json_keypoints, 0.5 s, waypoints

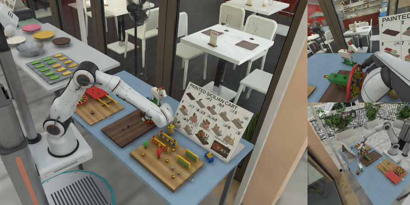R 579 -143 73, -9 70 -71, 99 12 0, 88, tips 21 -7 177, 21 141 178, 9 65 89, -14 61 80, -31 59 72. Base. Camera -170 -1114 1048, 50 64 -59, 80 -59 3
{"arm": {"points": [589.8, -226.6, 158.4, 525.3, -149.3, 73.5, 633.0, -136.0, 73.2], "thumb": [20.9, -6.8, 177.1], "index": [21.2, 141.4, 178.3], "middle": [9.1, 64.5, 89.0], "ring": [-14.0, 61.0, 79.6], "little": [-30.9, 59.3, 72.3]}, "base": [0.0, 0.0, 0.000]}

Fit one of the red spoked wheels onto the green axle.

{"arm": {"points": [589.8, -226.7, 158.5, 521.9, -149.8, 73.6, 636.4, -135.7, 73.2], "thumb": [20.9, -11.0, 176.3], "index": [21.1, 145.8, 177.0], "ring": [-14.2, 61.4, 79.2], "little": [-30.3, 59.3, 72.4]}}
